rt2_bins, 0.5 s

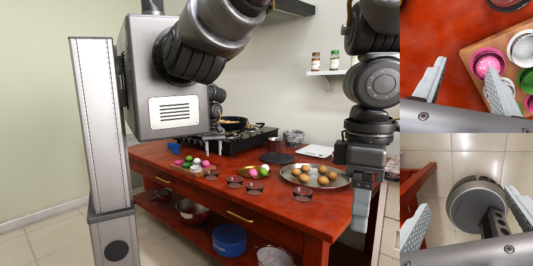R 279 -461 224, 1 1 -100, -82 -57 -1, 92. L 366 345 91, 0 -1 -100, -96 27 0, 50. Base. Camera -104 -727 451, 34 91 -21, 93 -36 -4

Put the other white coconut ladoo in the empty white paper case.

0 128 128 128 128 128 128 41 202 79 126 128 128 119 140 128 128 128
